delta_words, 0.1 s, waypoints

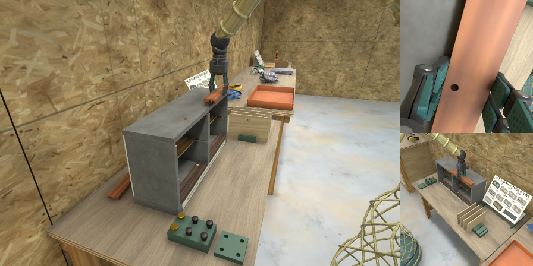R 88 275 1090, -1 100 -1, 95 0 -32, 50. Base. Camera 632, -1 42 91, 100 1 0

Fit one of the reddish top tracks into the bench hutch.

R right 1 down 8 tipaway 0 close 10 B500500500
